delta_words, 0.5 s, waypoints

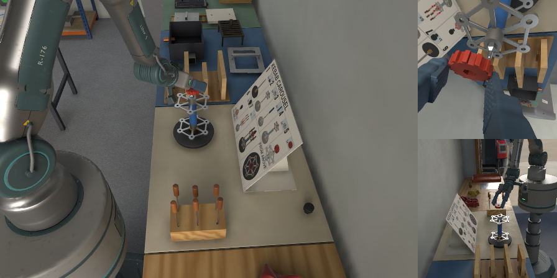R -68 669 839, 33 69 64, -90 2 44, 49. Base. Camera 944, 0 75 66, 100 -1 0

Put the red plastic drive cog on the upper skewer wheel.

R left 5 down 13 away 27 ccw 6 close 10 B500500500
